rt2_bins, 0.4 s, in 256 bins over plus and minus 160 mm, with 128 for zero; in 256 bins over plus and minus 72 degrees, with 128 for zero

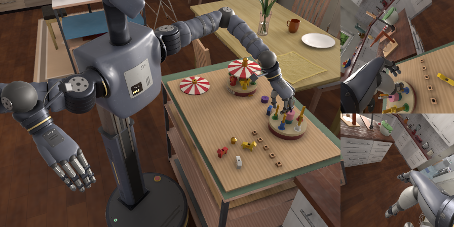R 304 -408 1329, 0 0 -100, 100 0 0, 96, tips 15 -12 123, 21 106 124, 4 106 125, -13 107 122, -28 104 102. L 531 406 1084, 3 7 -100, -98 20 -1, 25, tips 15 -26 125, 23 -67 125, 6 -66 126, -10 -40 66, -21 -40 59. Base. Camera 796 -569 1903, -51 54 -67, 76 65 -5

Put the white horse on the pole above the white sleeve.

0 128 128 128 128 128 128 0 128 128 128 128 128 128 128 128 128 128 128 128 128 128 128 128 128 128 128 128 128 137 128 145 129 125 108 129 127 144 109 128 128 128 128 128 128 128 128 128
